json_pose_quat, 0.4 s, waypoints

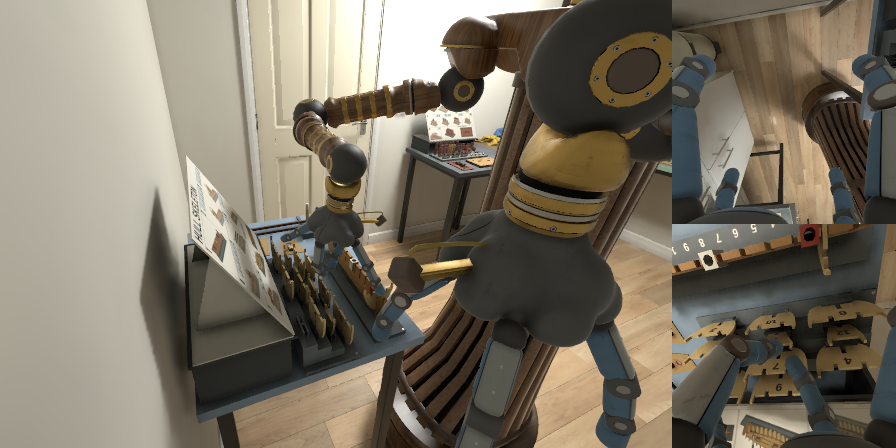R 559 -58 156, 7 -12 -99, 83 56 -1, 11, tips 0 -16 179, 145 0 158, 0 15 179, -144 0 160. L 581 410 357, 0 0 -100, 60 -80 0, 195, tips 0 110 179, 110 0 179, 0 -110 179, -110 0 179. Base. Camera 812 545 645, -36 -80 -49, -92 39 4
{"right": {"position": [0.559, -0.058, 0.156], "rotation": [0.059, 0.467, 0.882, -0.037], "gripper": 0.011, "thumb": [0.000, -0.016, 0.179], "index": [0.145, 0.000, 0.158], "middle": [0.000, 0.015, 0.179], "ring": [-0.144, 0.000, 0.160]}, "left": {"position": [0.581, 0.410, 0.357], "rotation": [0.001, 0.948, 0.318, 0.001], "gripper": 0.195, "thumb": [0.000, 0.110, 0.179], "index": [0.110, 0.000, 0.179], "middle": [0.000, -0.110, 0.179], "ring": [-0.110, 0.000, 0.179]}, "base": [0.000, 0.000, 0.000]}

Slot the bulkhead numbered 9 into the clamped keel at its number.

{"right": {"position": [0.624, -0.109, 0.174], "rotation": [0.057, 0.647, 0.758, -0.050], "index": [0.146, 0.000, 0.158], "middle": [0.000, 0.016, 0.179], "ring": [-0.147, 0.000, 0.156]}, "left": {"position": [0.581, 0.410, 0.358]}}
